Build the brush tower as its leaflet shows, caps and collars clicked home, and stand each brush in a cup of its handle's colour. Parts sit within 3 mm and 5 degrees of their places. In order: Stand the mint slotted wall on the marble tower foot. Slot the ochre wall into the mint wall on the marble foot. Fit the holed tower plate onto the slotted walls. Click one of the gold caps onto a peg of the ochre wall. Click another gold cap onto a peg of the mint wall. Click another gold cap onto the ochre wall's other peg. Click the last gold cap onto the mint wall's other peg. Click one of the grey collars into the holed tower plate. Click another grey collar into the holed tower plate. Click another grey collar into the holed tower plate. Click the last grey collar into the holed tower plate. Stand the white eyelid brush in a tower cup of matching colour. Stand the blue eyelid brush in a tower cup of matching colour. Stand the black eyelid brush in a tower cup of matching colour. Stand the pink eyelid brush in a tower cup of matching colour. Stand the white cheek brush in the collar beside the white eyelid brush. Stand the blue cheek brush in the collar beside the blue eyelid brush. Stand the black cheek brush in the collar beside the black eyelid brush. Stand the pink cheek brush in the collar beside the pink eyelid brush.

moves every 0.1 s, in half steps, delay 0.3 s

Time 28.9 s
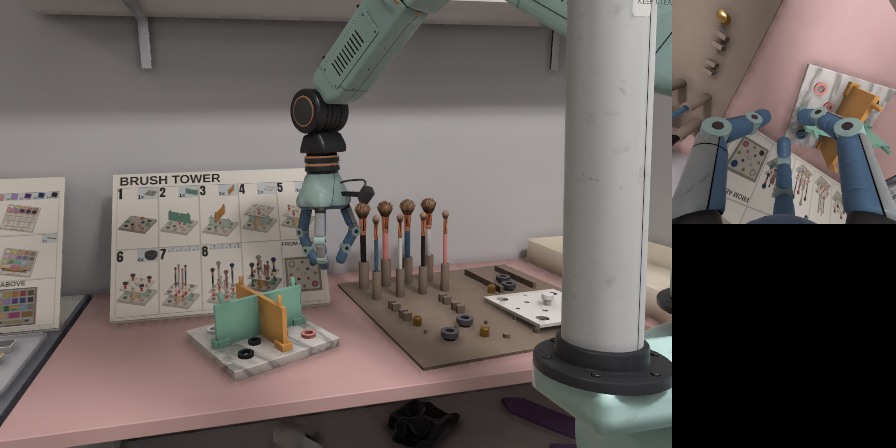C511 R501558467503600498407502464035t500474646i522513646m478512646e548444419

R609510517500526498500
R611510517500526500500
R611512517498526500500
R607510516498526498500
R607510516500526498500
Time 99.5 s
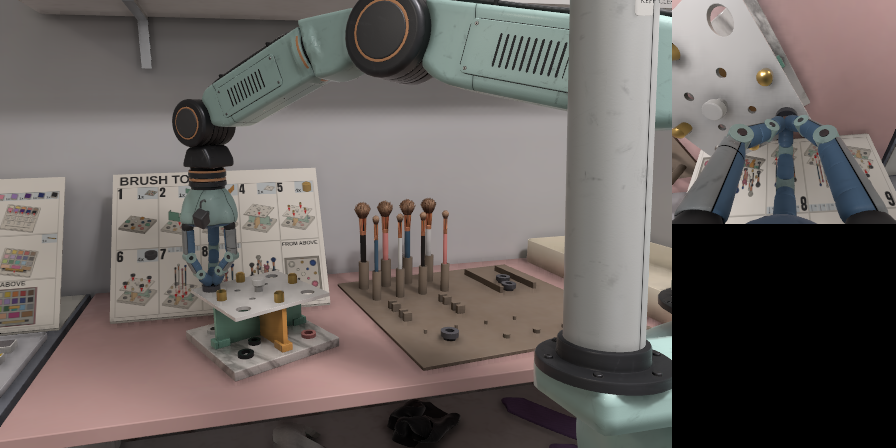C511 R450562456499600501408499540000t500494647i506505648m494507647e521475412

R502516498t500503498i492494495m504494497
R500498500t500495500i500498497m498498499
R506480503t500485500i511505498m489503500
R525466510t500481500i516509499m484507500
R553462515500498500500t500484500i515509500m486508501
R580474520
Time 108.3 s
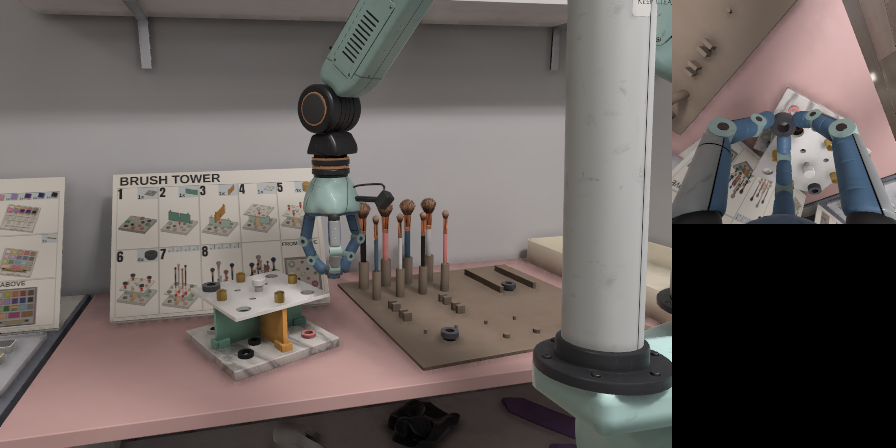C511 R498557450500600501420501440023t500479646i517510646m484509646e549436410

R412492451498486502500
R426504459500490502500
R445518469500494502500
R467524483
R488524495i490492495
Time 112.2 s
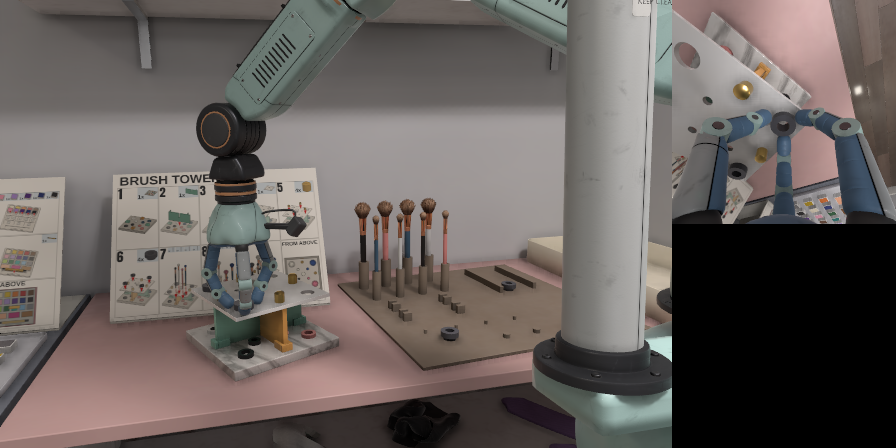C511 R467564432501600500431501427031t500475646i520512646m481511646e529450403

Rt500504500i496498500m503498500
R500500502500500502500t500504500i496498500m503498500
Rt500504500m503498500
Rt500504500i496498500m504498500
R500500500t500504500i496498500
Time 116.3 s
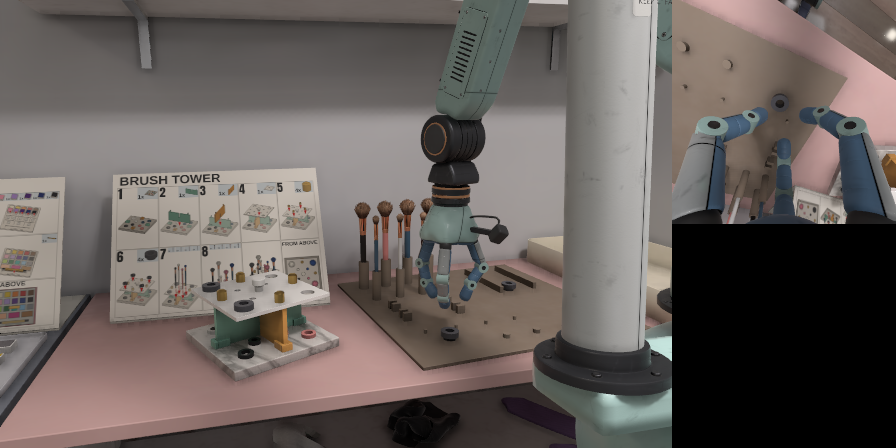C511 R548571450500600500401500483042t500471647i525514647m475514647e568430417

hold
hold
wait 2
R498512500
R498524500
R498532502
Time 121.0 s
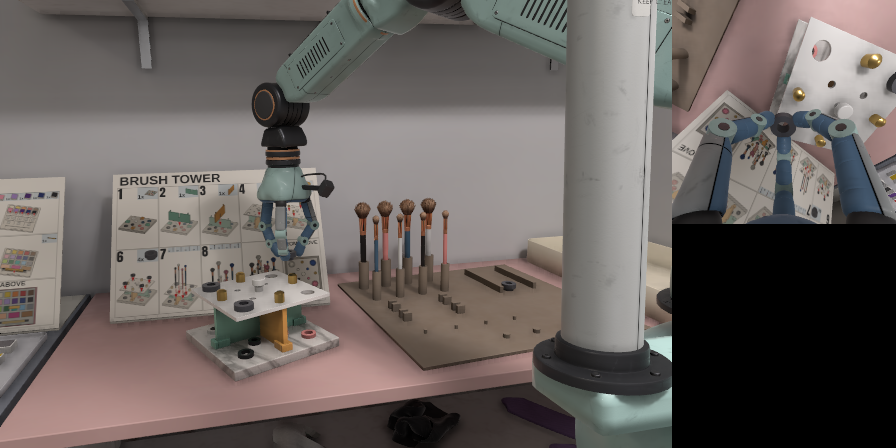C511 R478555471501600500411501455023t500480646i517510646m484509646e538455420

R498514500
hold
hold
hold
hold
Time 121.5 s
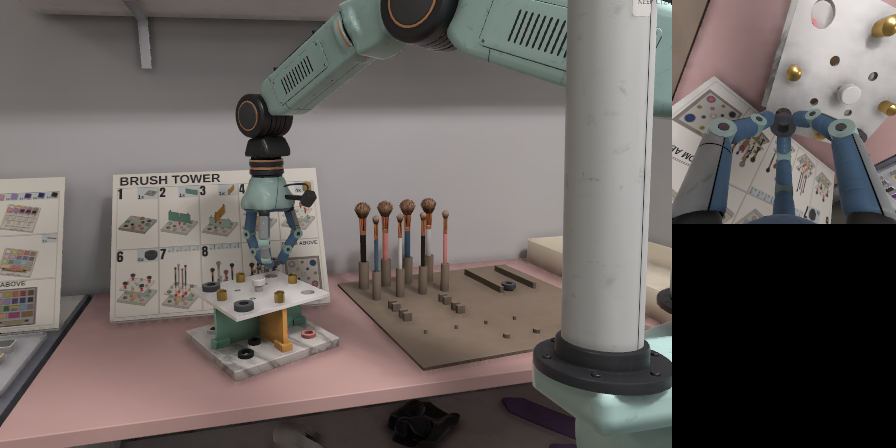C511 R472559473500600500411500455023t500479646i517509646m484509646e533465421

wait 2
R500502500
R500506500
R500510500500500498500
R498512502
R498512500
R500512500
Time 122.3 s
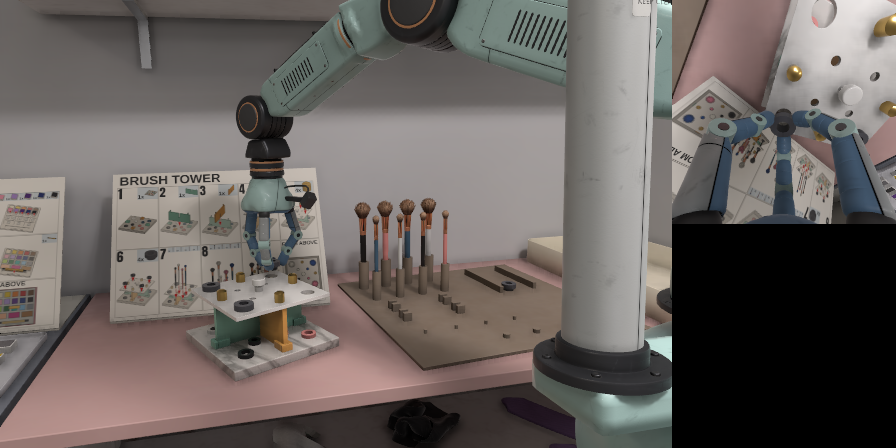C511 R472560473500600500411500455023t500479646i517509646m484509646e533465421

R500512500
R500512500
Rt500512494m511491494
R500502500
hold
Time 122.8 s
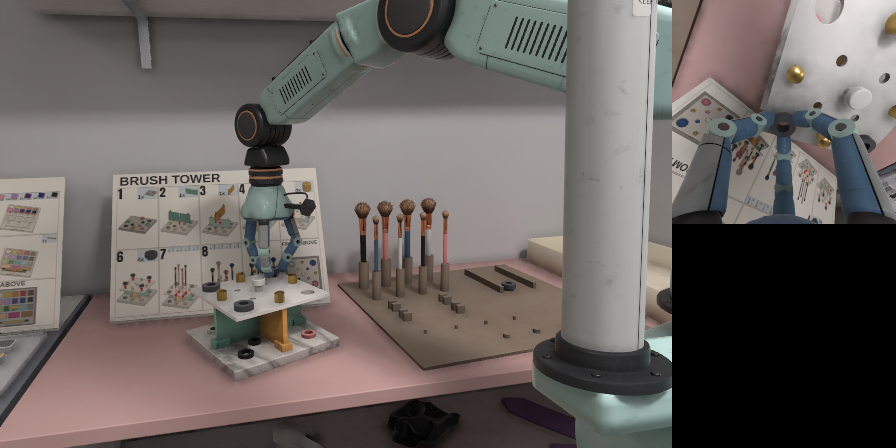C511 R472564473501600500411501455023t500479646i517509646m484509646e532467422

hold
Rt500510496i491493495m509492495
Rt500504498i496497498m504497498
Rt500499500i501500500m499500500
Rt500497500i502501500m498502500
Rt500497500i503502500m497502500
R500500500
Rt500499500
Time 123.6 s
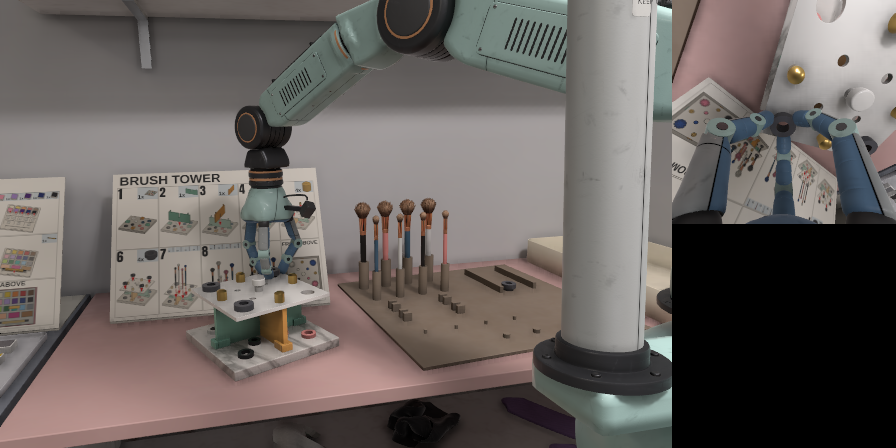C511 R472564473501600500411501455025t500478646i518509646m483509646e532468422

Rt500501500
R500498500
R500492500m498501500
R500484500t500503500i497499500m503498500
R500484500t500504500i496499500m504498500
R502488500500500502500t500504500
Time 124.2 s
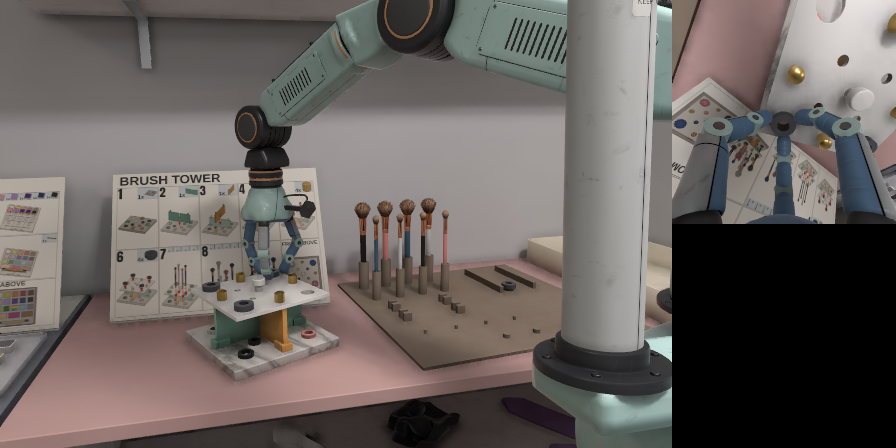C511 R472564473501600500411501455031t500476646i521511646m481511646e532467422

Rt500504500i496498500m504498500
Rt500504500i497498500m504498500
R500502500t500504500i497498500m504498500
Rt500504500i496498500m504497500
R500502500t500504500i496498500m504497500
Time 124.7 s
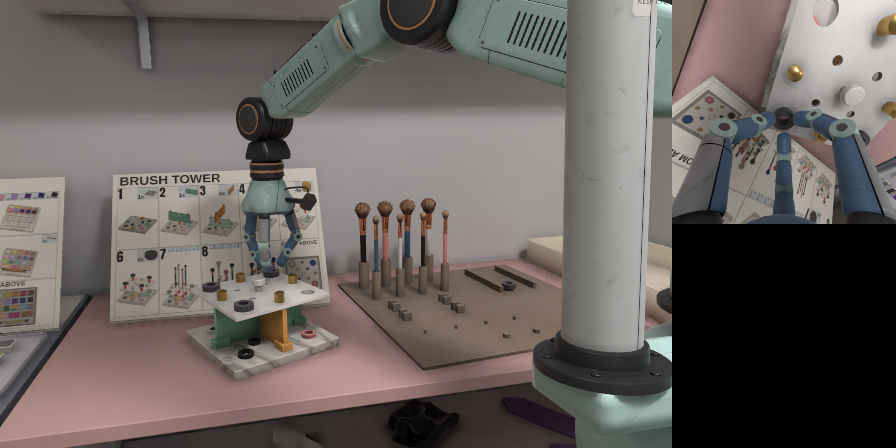C511 R472561473500600500411500455022t500481646i517510646m484509647e533465421

Rt500504500i496498500m504497500
R500504500t500504500i496498500m505498500
R500508500t500504500i496498500m505498500
R500512498t500504500i496498500m505497499
R501516494t500504500i496497500m504498500
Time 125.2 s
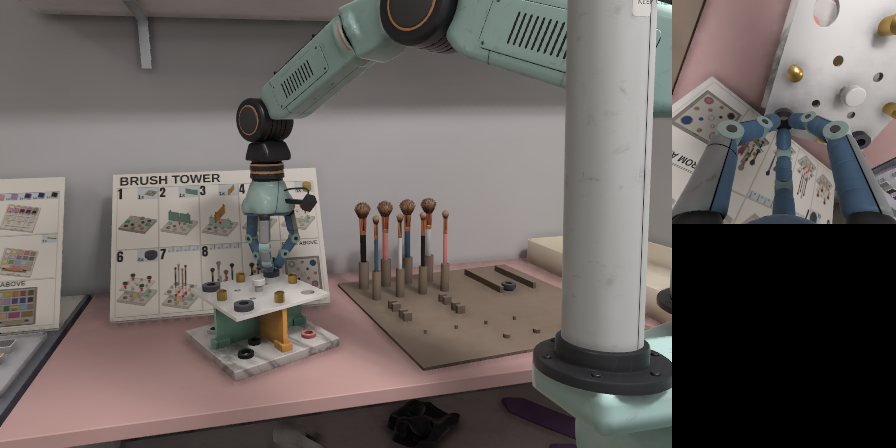C511 R472561473500600500411500455010t500487646i512507646m490506647e533465421

R503520492t500504500i496498500
R503522492t500505500i496497500
R503524492t500502499i498498499m503499499
Rt500505497i494496496m508496496
Rt500505497i493496496
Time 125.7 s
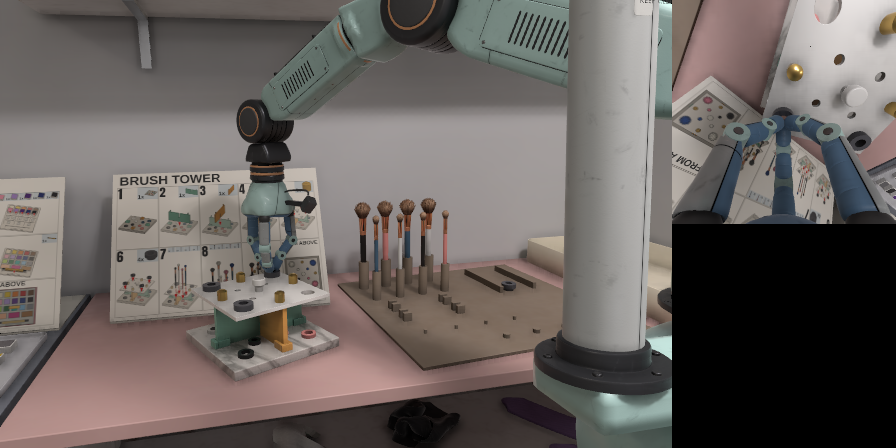C511 R472562473499600501411500455000t500492647i507505647m494503647e533465421

hold
Rt500506498i494496497
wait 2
R500506496t500501499i498499498m504498498
R500488500t500491500i507504500m494504500
R512468501t500483500i515508500m486509500
R530454501500502500500t500483500i516509500m484510500
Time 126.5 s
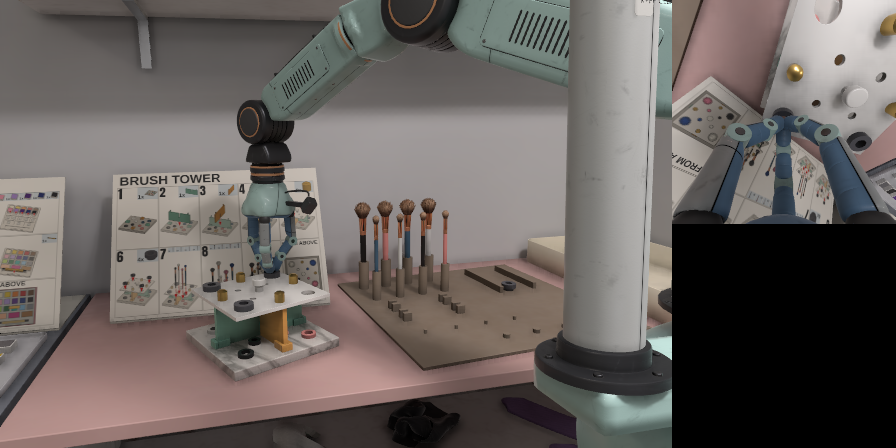C511 R472562473499600501411500455000t500492647i506504647m493503647e533465421

R561470494
R586490486500502500500
R602504486500502500500i502501500
R607512492500502500500
R610516503500504500500
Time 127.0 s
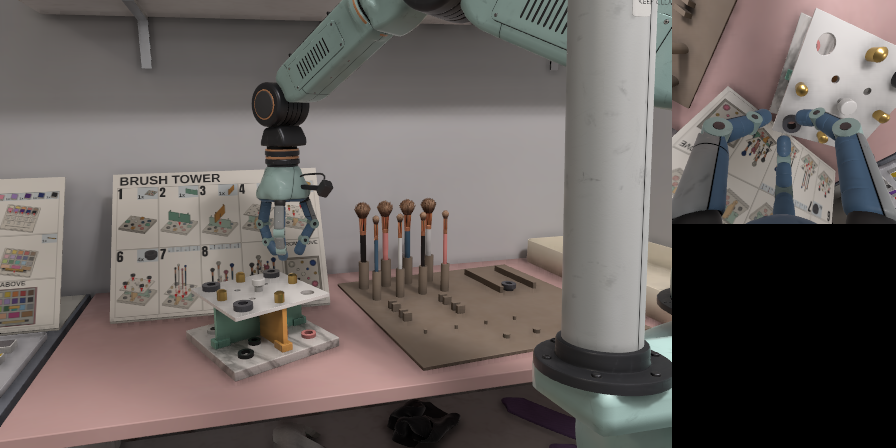C511 R482555472500600501410500456034t500474647i522513646m479512647e538456420

R609516513500504500500
R607516518500504500500
R608518524500504500500
R604518528500504500500
R606518530500504500500
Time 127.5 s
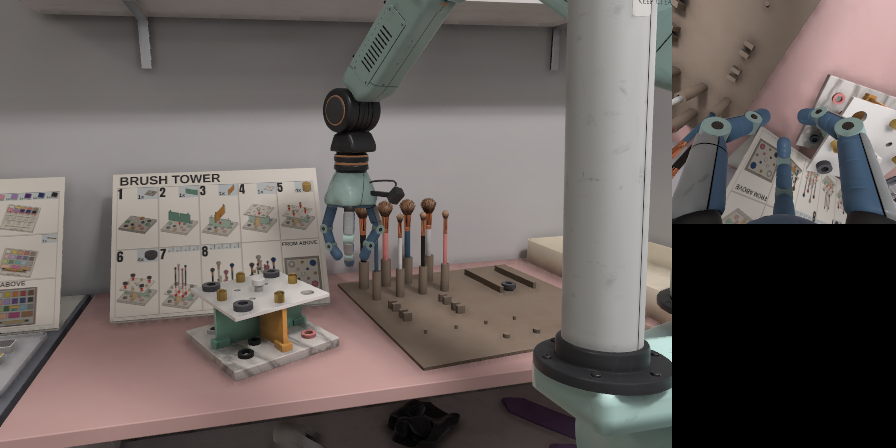C511 R508558471498600501409499458037t500474647i523513646m477513647e553441420

R604516530
R603516532500504500500
R605518536502504500500
R603518536502504500500
R601518540
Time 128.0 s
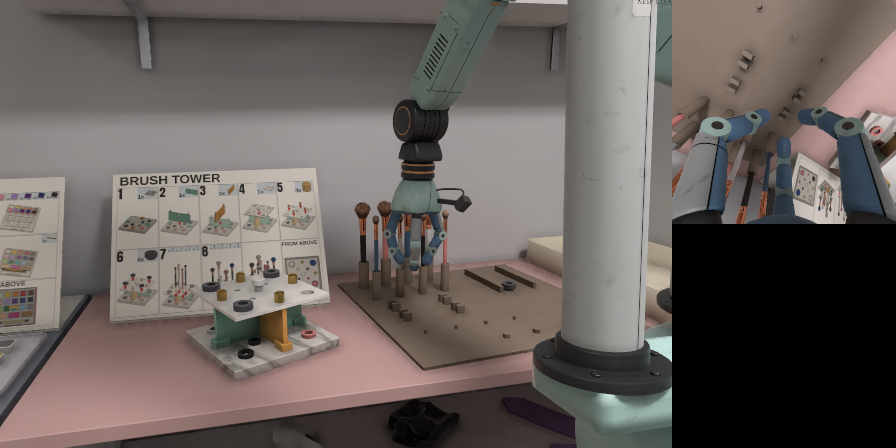C511 R541563480497600501408498461037t500474647i523513646m477513647e567437425

R598516542500502500500
R598518548500504500500
R593518553502504500500
R588516563
R580516570502502500500
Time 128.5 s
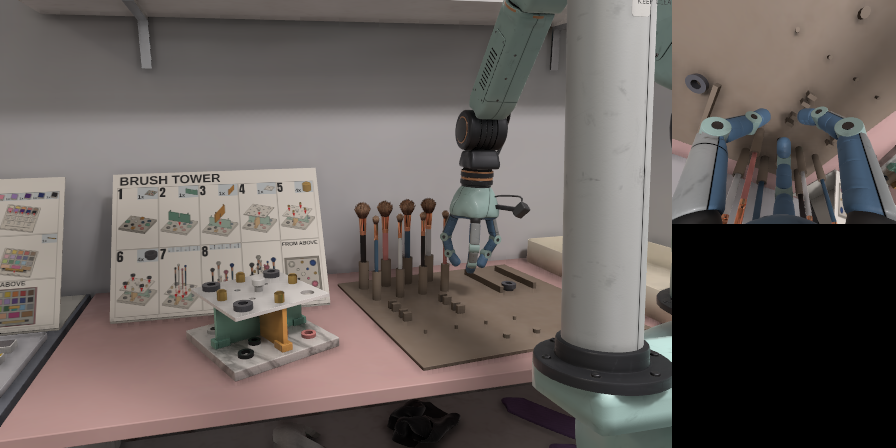C511 R569568491496600501407497464037t500474647i523513646m477513647e581440433

R564518564
R551518553500502500500
R533518537
R518518522502502498500
R507514509
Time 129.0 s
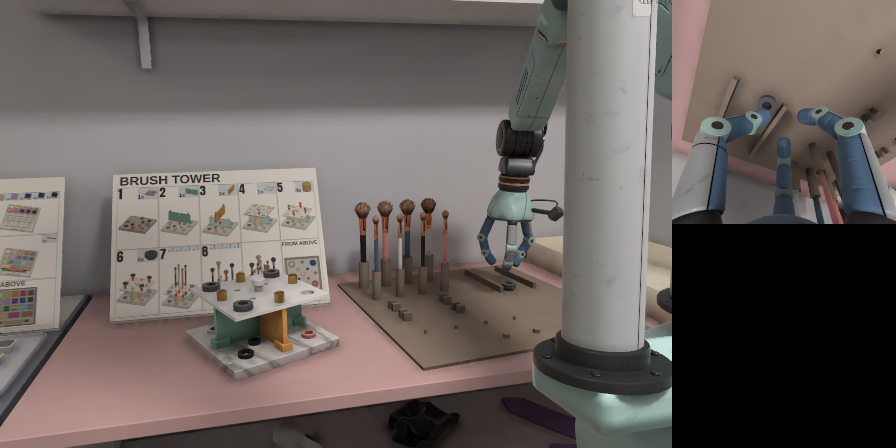C511 R590572508495600502406496466037t500474647i523513646m477513647e593450442

hold
hold
hold
hold
R500506498500504500500t500497500i502501500m498501500
R498514496500510502500
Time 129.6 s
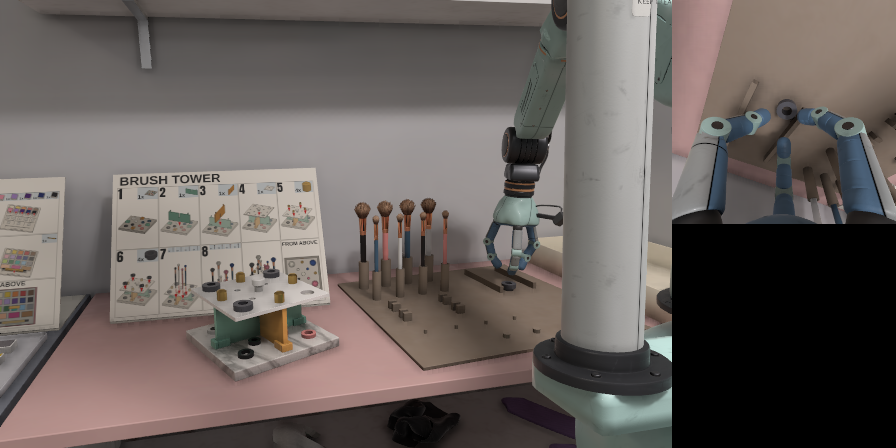C511 R594576512496600503405497467037t500474647i523513646m477513647e596456445

R499520494500514502500t500498500
R500524496498518500500m499501500
R500524498498518500500
R498524500500514500500
R498522500500508500500
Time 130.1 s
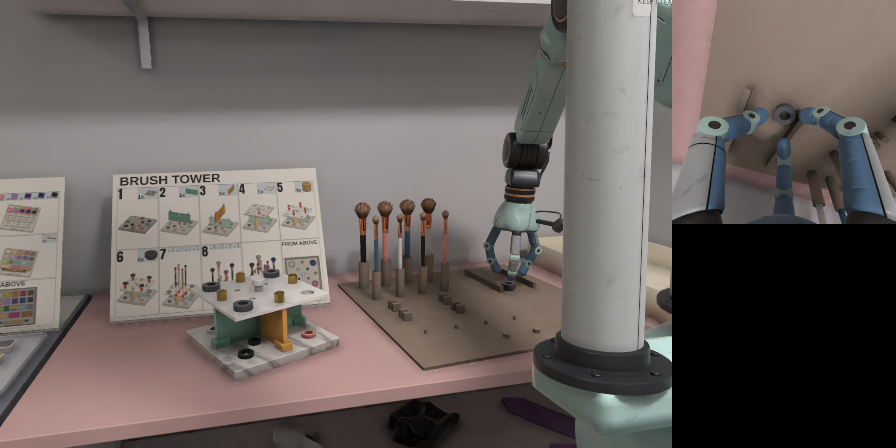C511 R594579511495600503403496475041t500471647i524514646m475514647e596457446

R500518500
R500508500
hold
hold
Rt500505500i496498500m505497500
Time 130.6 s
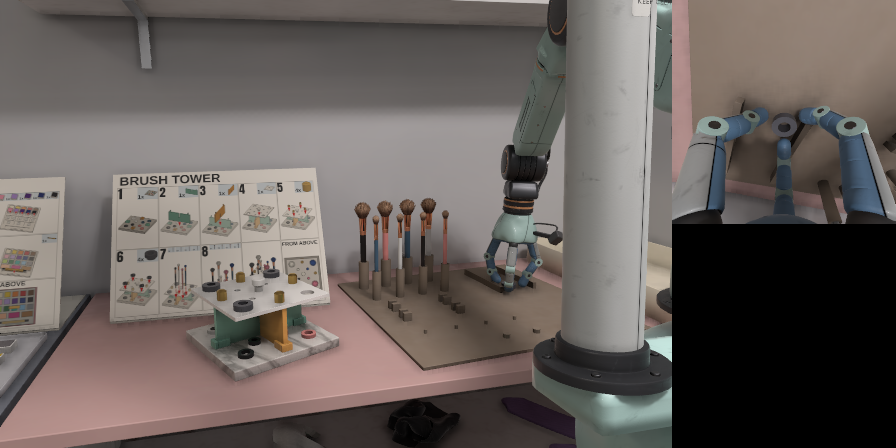C511 R593584511496600503401496484042t500471647i525514646m475515647e595461448

hold
Rt500505500i496498500m505497500
Rt500505500i496498500m505497500
Rt500505500i496498500m505497500
Rt500505500i496498500m505497500
Ri496497500m503498500
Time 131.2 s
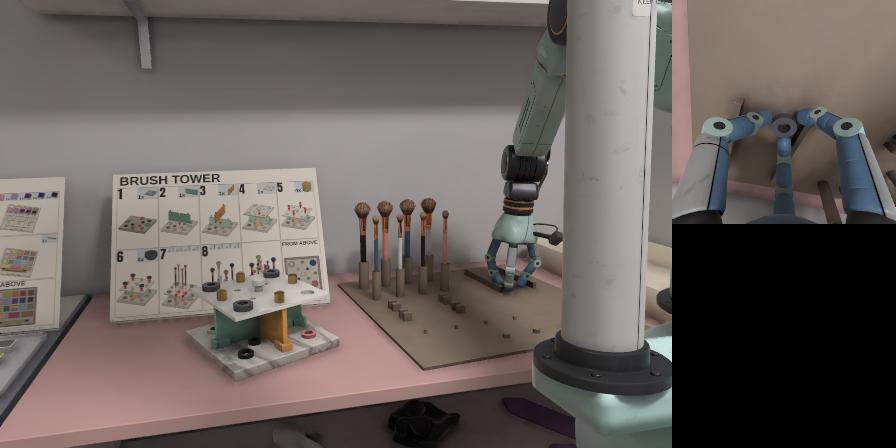C511 R593584511496600503401496484033t500476647i521512646m479512647e595461448

Rt500503498i496498498m505497497
R500502500t500507496i491495495m510494494
Rt500511495i487492493m515491492
Rt500511495i487492493
hold
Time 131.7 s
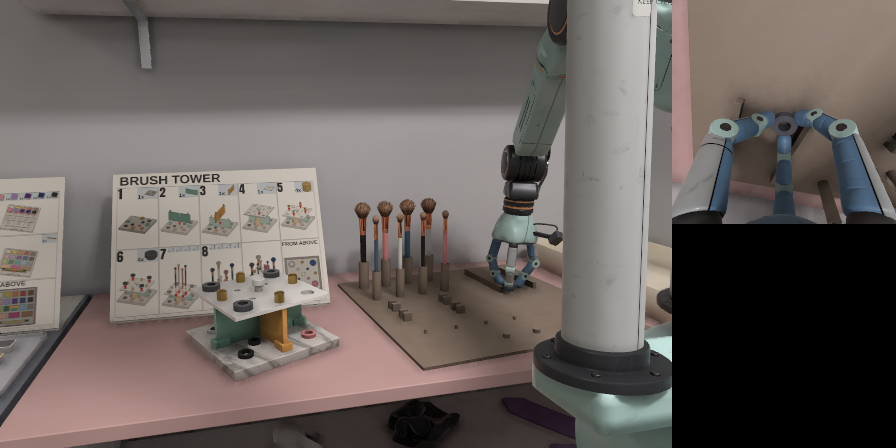C511 R593584511496600503401496484025t500480647i518511647m482510648e595461448

Rm513493493
hold
hold
R498482498
R495464493500498500500
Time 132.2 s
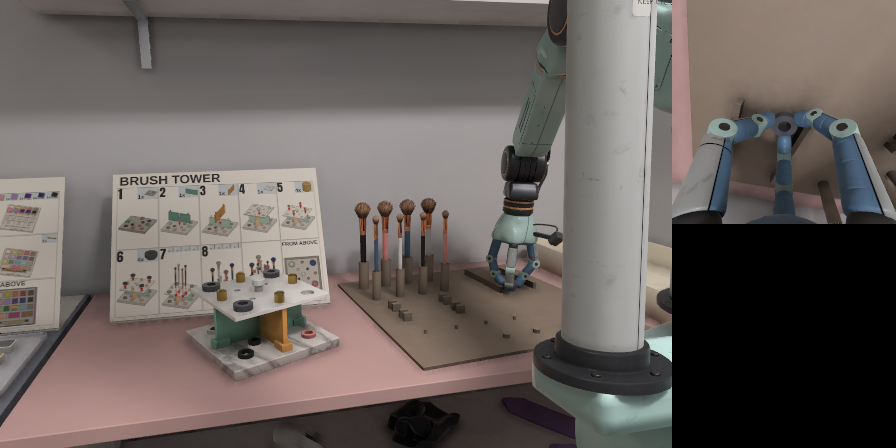C511 R593585511496600503401496484023t500480646i518510646m484509646e595461448

R478454476500494500500
R458456456500490500500
R439462440500484500500
R430470431498482498500
R425474428498480498500
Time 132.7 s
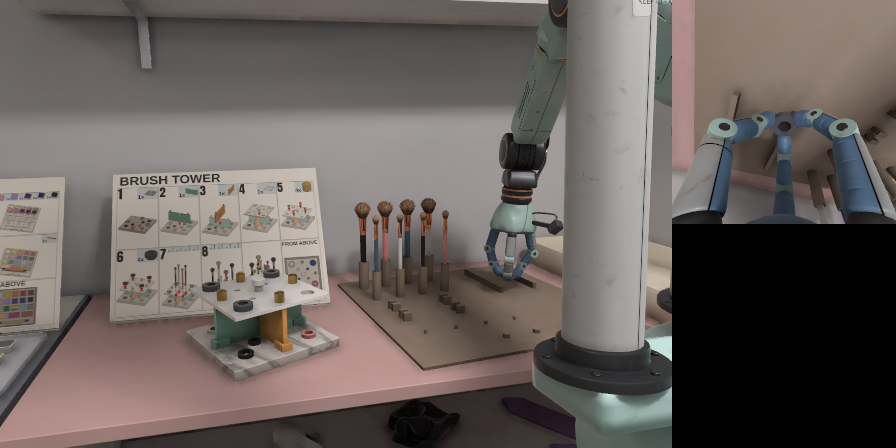C511 R590577507495600503402496481023t500480646i518510646m484509646e594455445

R425480428500480500500
R425484428498478500500
R420484430498478500500
R416484434498478500500
R416482438498476500500
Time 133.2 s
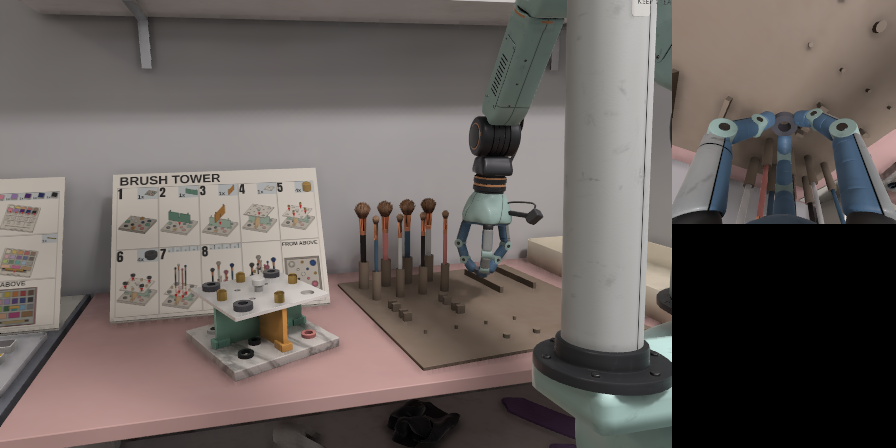C511 R570570488496600502407497464023t500480646i518510646m484509646e584441434

R413482443498474502500m512492494
R409484447498476502500
R406484451500476500500
R406484455500476500500
R404484459498476500500
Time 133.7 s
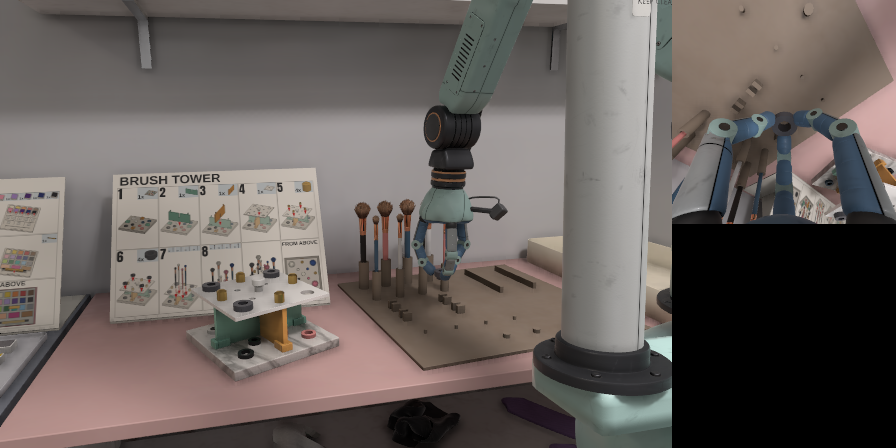C511 R547565471496600501418497443023t500480646i518510646m484509646e572434424

R399484462498478502500
R399486466498478502500
R399486468500480502500
R400486472500482502500
R404488473500482500500
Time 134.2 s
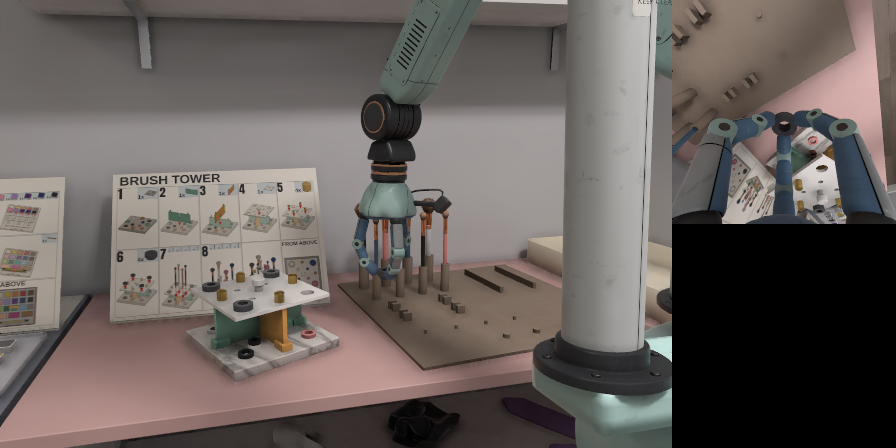C511 R520561459497600500432498427023t500480646i518510646m484509646e560433416

R418494476500486500500
R436498480498492502500
R457502486498494502500
R476508494
R488506497
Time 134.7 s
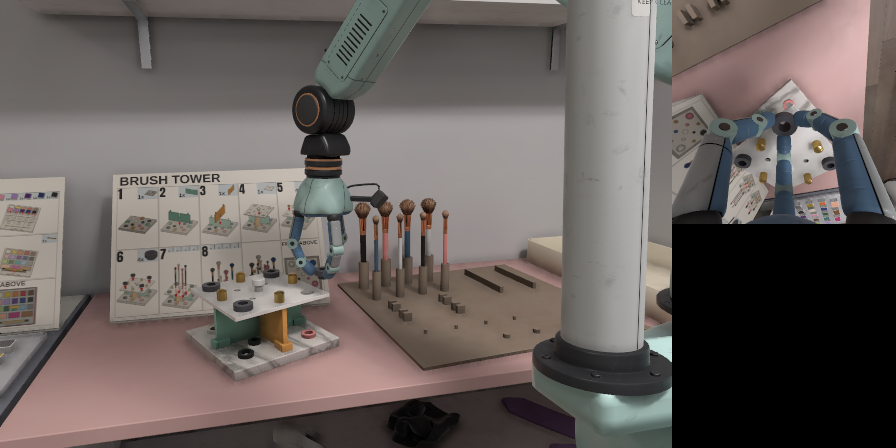C511 R495558452497600499445498417023t500480646i518510646m484509646e548438412

hold
hold
hold
hold
hold
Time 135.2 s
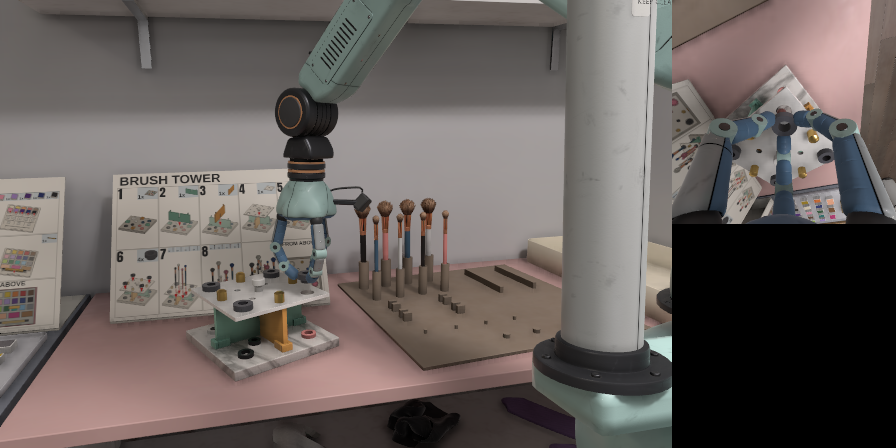C511 R490559450497600499446497416023t500480646i518510646m484509646e544440411

hold
R500504500
R500508500
R500510500
R500512500
R500512500
R500510500
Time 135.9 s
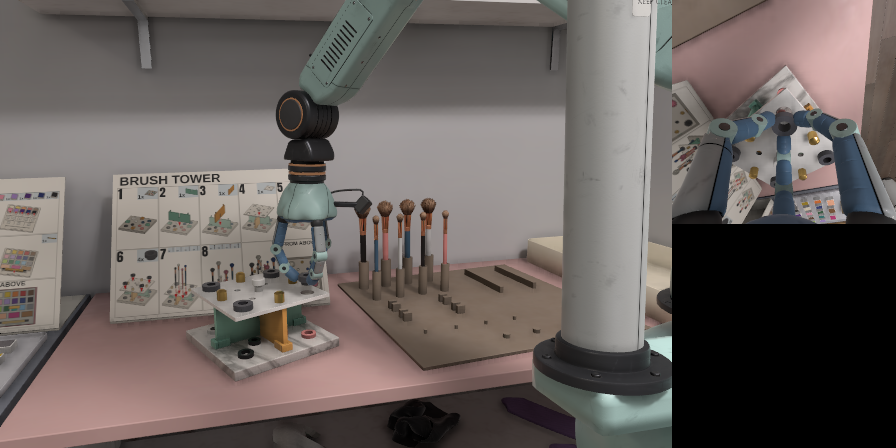C511 R490560450497600499446497416023t500480646i518510646m484509646e544441411

R500510500
R500512500
R500512500
hold
hold
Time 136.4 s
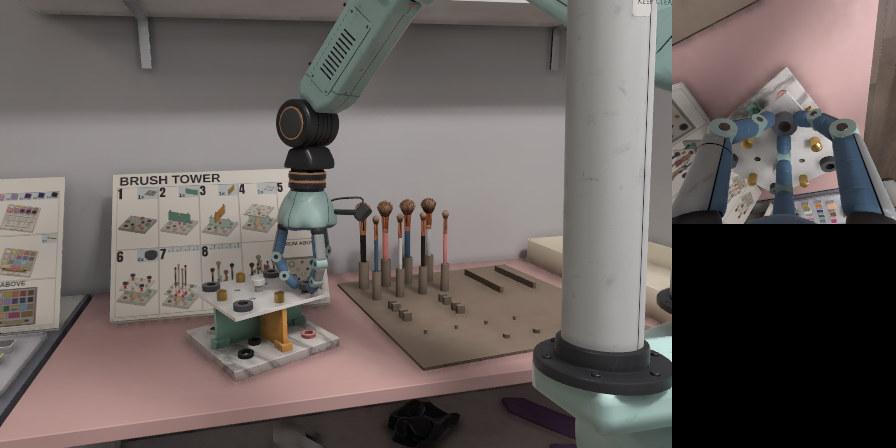C511 R490563450497600499446497416023t500480646i518510646m484509646e543442412

Rt500508497i489494495m510494495
Rt500503499i496498498m504498498
Rt500499500i501500500m499500500
Rt500497500i503501500m498501500
Rt500496500i503501500m497501500
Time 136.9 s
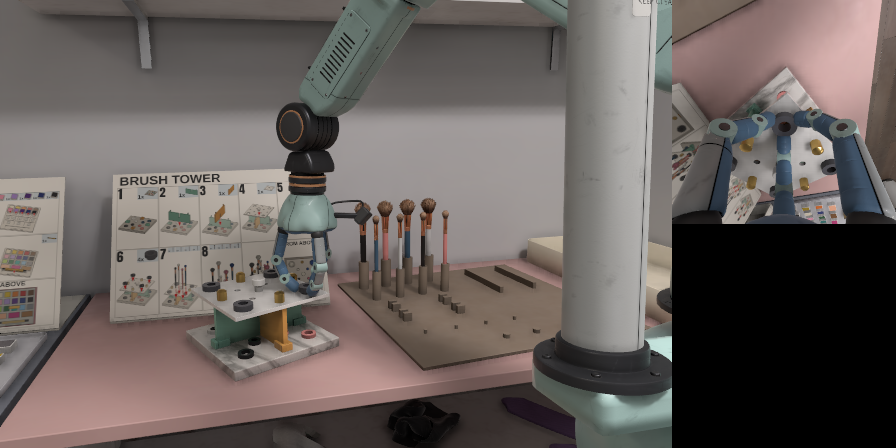C511 R490564450497600499446497416023t500481646i518510646m484509646e542443412

hold
hold
Ri499500500
R500500500t500498501i499500500
R500492500500500498500t500497501
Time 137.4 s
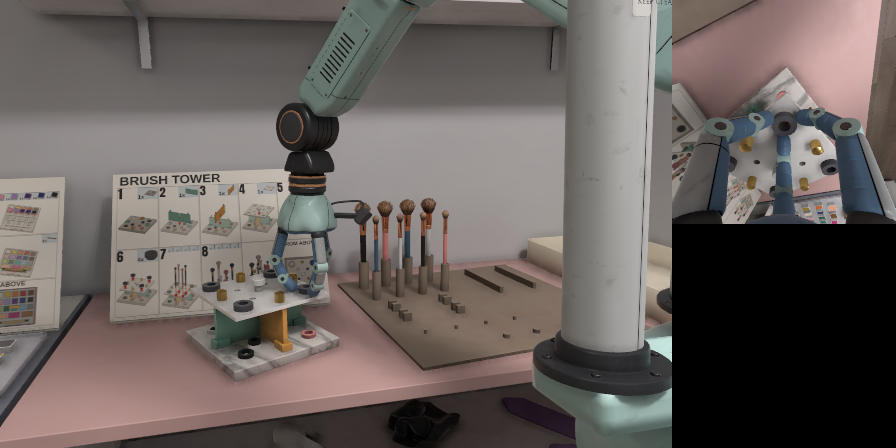C511 R490564450497600499446497416030t500478646i521512646m481511647e542443412

R500482500502500496500t500502501i497498500m505498500
R500484500502500496500t500504500i497498500
R500490500502500496500t500505500i497498500m505498500
R500496500t500505500i496498500m505497500
Rt500505500m505497500
Rt500505500i496498500m505497500
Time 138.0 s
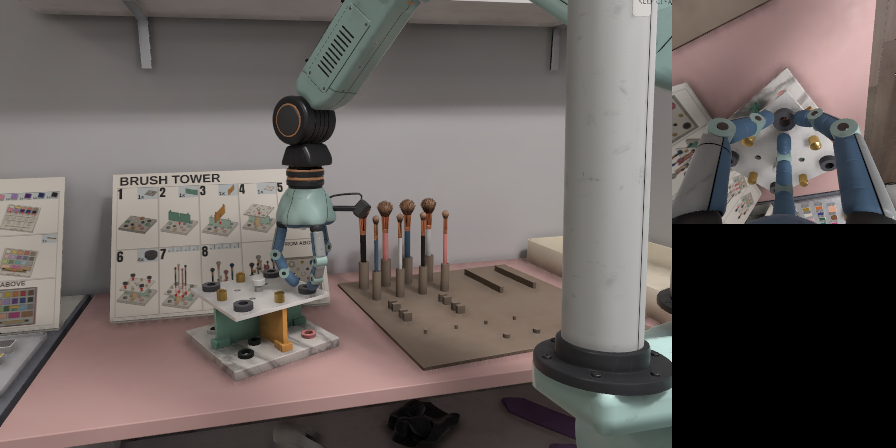C511 R490561450499600500446499416025t500479647i518511646m484510647e542442411

R500502500t500505500i496498500m505497499
Rt500505500i496498500m505497499
R500502500t500505500i496498500m505497500
R500504500t500505500i496497500
R500508500t500505500i496497500m504498500
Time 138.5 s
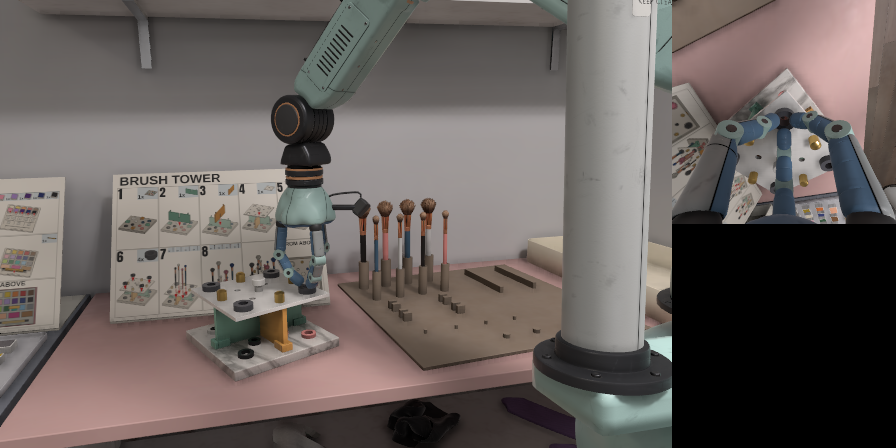C511 R490561450500600500446500416011t500486647i513508646m490506647e542442411

R498512500t500505500i496497500m503498500
R498518498t500505500i496498500
R496522498i495498500
R496524498i495497499
R496524498t500505497i494497497m506496497
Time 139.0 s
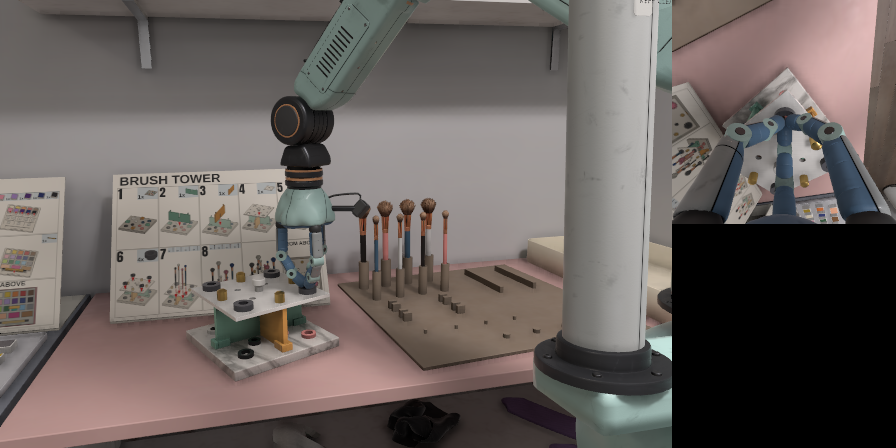C511 R490562450499600501446500416000t500492647i509505647m495504647e542442411

Rt500507497i493496496m508495496
hold
Rt500507497m507495496
hold
hold
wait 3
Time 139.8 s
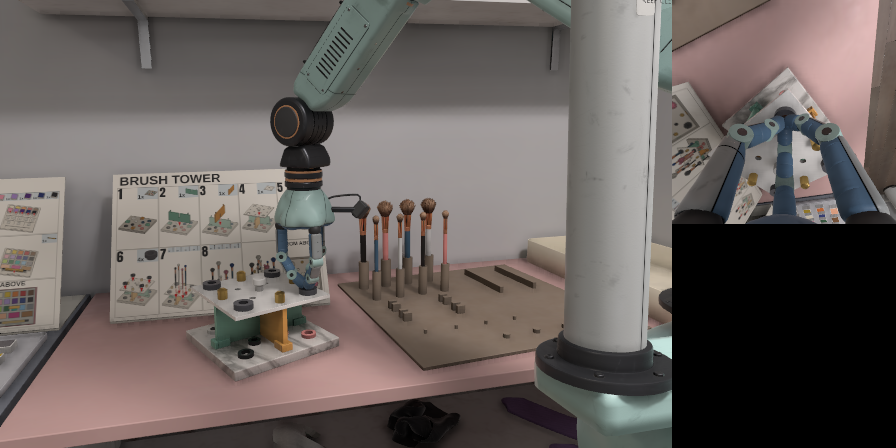C511 R489562450499600501446501416000t500493647i508504647m496504647e542442411

R500508498t500506498m506495497
R504496498t500500498i499500498m500499498
R504494500t500491499i506505499m491504499
R502494500t500486499i510507499m487506499
Ri510506500
Ri507504501m492505501
hold
Rt500499500
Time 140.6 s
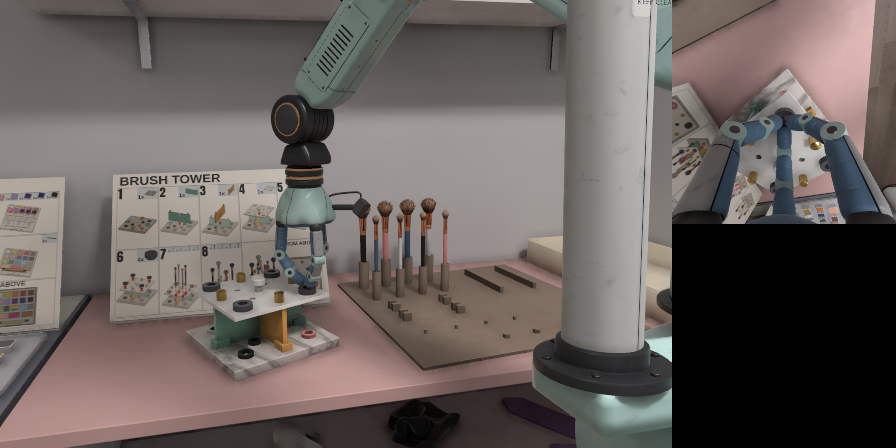C511 R490561450500600501446500416010t500486646i512507646m490506646e542442411

hold
hold
R504486504
R511470513498502498500
R527458531498506498500
R541456550500510498500
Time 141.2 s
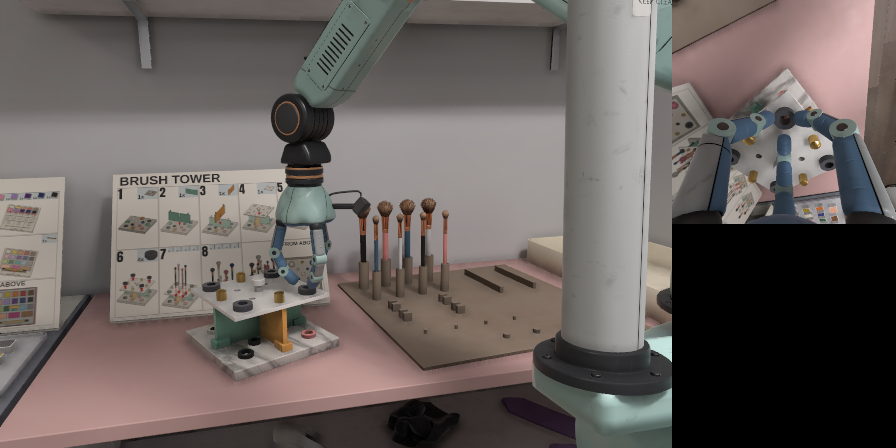C511 R490561450500600500446500416026t500479646i518511647m482511646e542441411

R550458563500512498500
R556462568500512498500
R559466572500512496500
R561468574500514496500
R561472572500514496500
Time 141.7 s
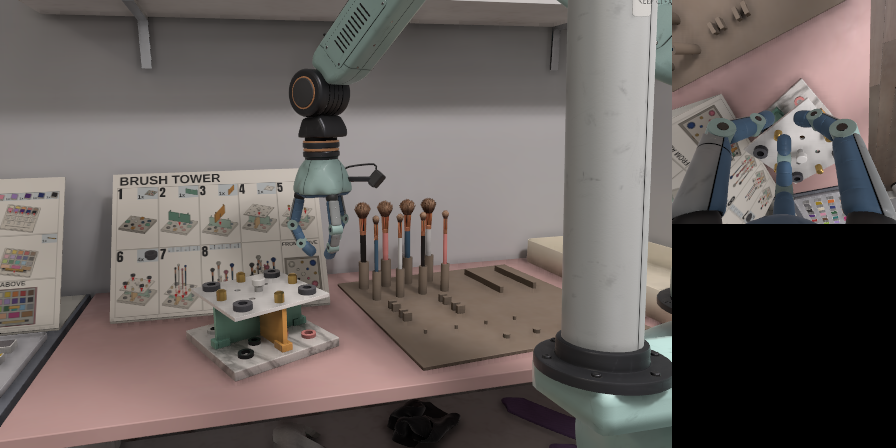C511 R499550460501600500440501420027t500479646i518511647m482511646e549437413

R561474572500514496500
R563476576500514496500
R561478576502514496500
R559482572502512496500
R558486568502510496500
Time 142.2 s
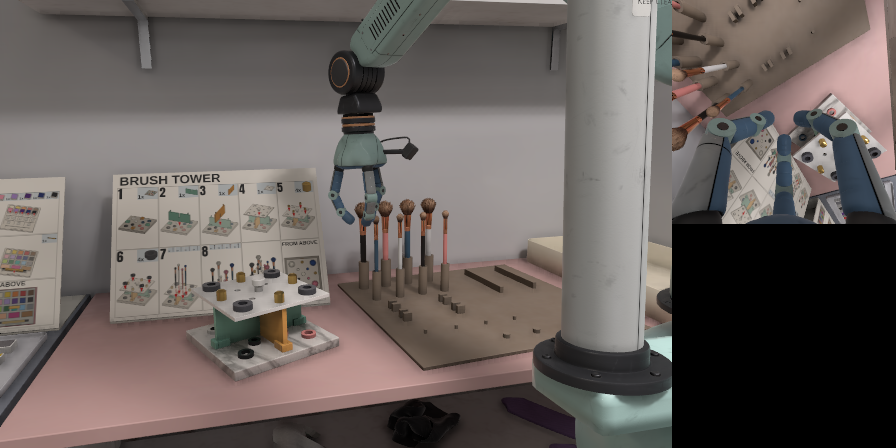C511 R516541480504600499431502428027t500479646i518511647m482511646e558437420

R549496557500508498500
R536506544500506498500
R522516526
R509518511
hold
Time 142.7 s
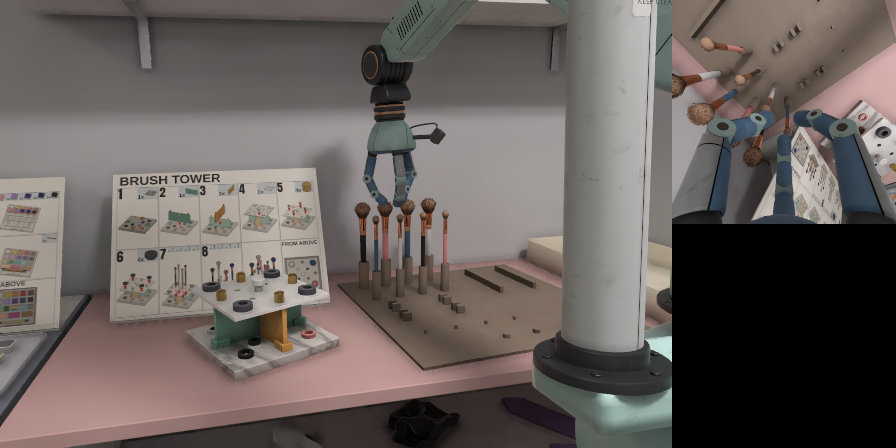C511 R531537499506600499423504436027t500479646i518511647m482511646e564442429

R500504500
hold
hold
hold
R498514502
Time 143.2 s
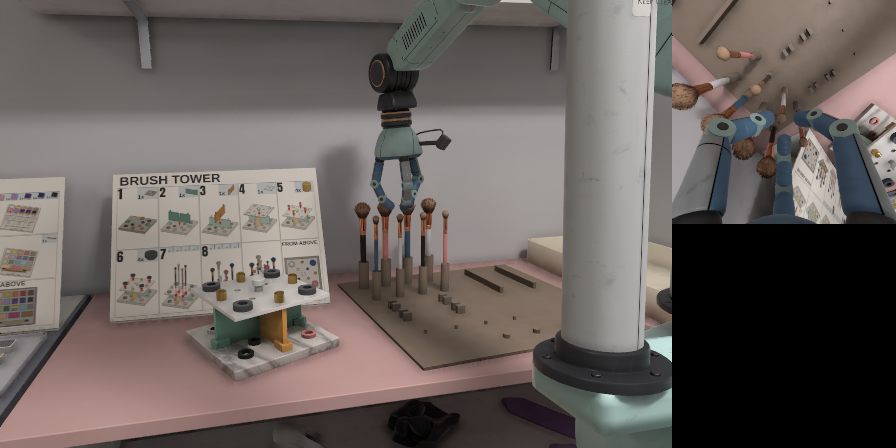C511 R535540503507600500423505437027t500479646i518511647m482511646e565445431

R498532504
R500544504
R500548504t500505500i496497500m504497500
R500538502
R500526500i496497500
Rt500505500i495498500m504497500
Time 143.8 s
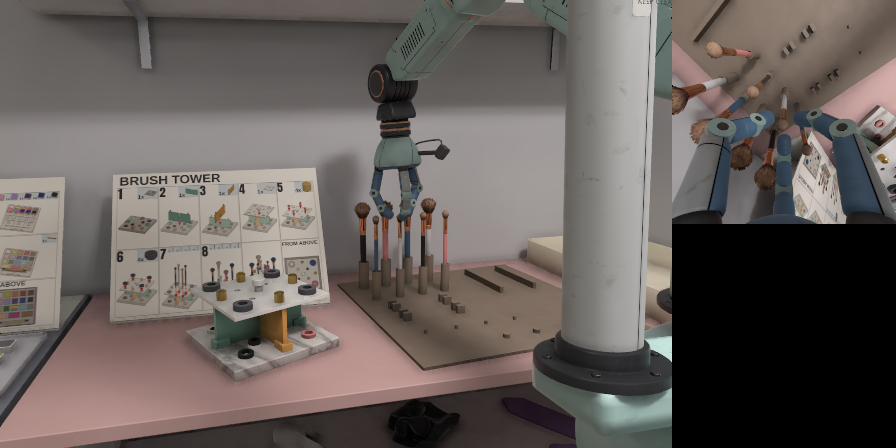C511 R534546504507600500423505437027t500479646i518511647m482511646e564448433

R500504500t500505500i495498500m504498500
Ri495498500m504498500
Rt500505500i495497500m505498500
Rt500505500i495497500m505498500
Rt500505500i495497500m505497500
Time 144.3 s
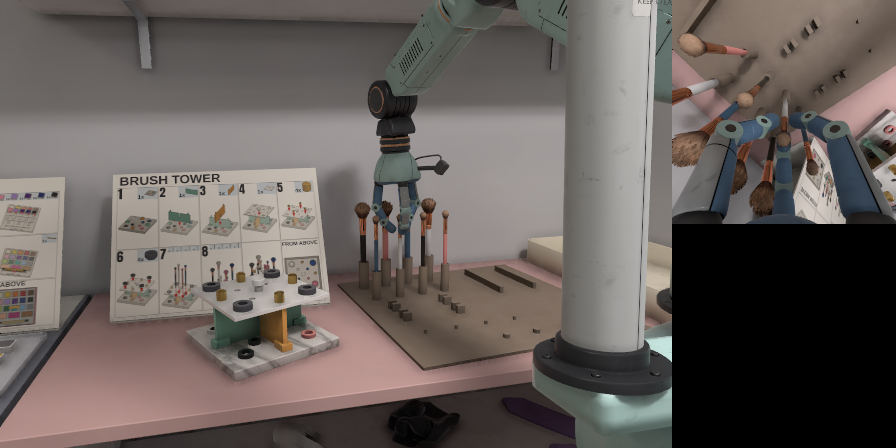C511 R534552504507600500423505437013t500486647i512507647m487507647e563451435

R500496500t500502498i496497497m504497497
R500482500t500506496i491494493m509494494
R500466500t500510493i486491489m514492490
R500452500t500511494i486492491
R500448500i487493492
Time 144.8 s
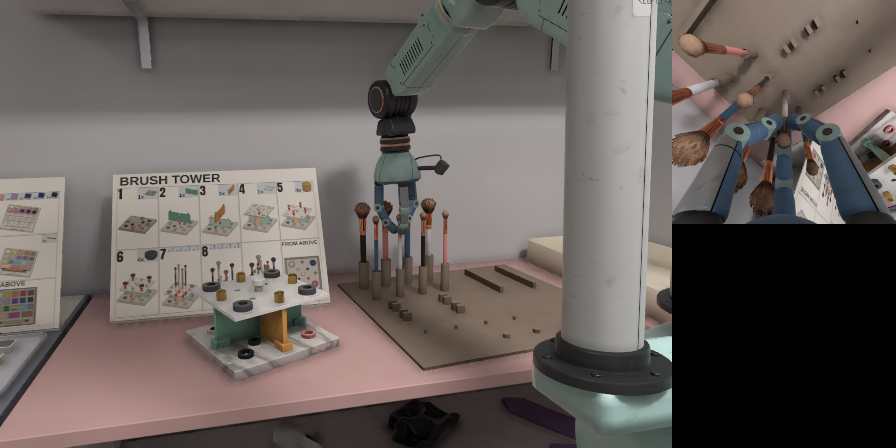C511 R534552504507600500423505437005t500490647i509506648m490506648e564450435

R498446500
R496444498
R487446485
R475448467500498500500
R459462444500492500500
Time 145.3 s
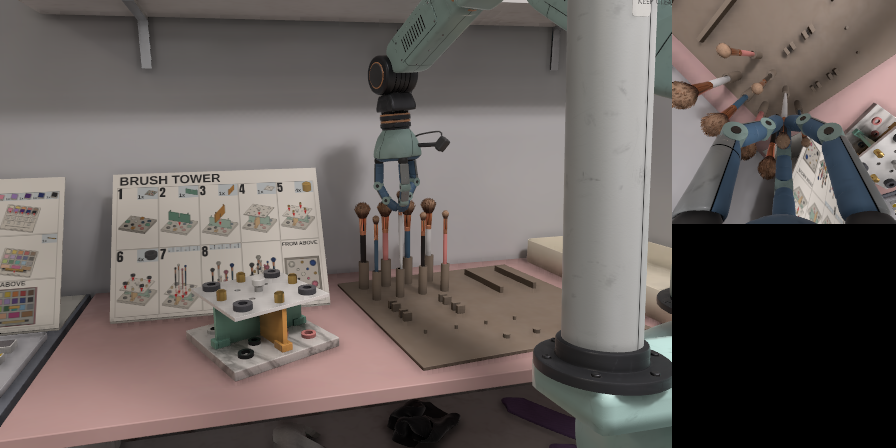C511 R534541504507600500423505437003t500490646i508505646m491505646e565445432

R445474426500488500500
R438484418500484502500
R438490416498482502500
R438490416498482502500
R433490419498480502500
